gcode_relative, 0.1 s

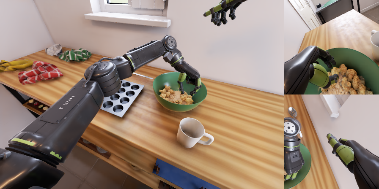R 622 -139 334, 0 -1 -100, 87 49 -1, 0, tips 64 96 80, 23 81 105, 5 84 111, -13 78 105, -32 69 91. L 542 -76 92, -23 -12 -97, 3 99 -13, 24, tips 15 -27 124, 24 -66 125, 7 -66 125, -10 -40 66, -22 -39 60. Base. Head 15 42. Camera 105 20 437, 72 19 -67, 26 -97 0

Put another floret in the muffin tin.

T1 G91 G1 X-0.1 Y0.4 Z0.1
T2 G91 G1 X-0.7 Y-1.7 Z-2.1 A-0.1 B0.1 C-0.4 S23.8
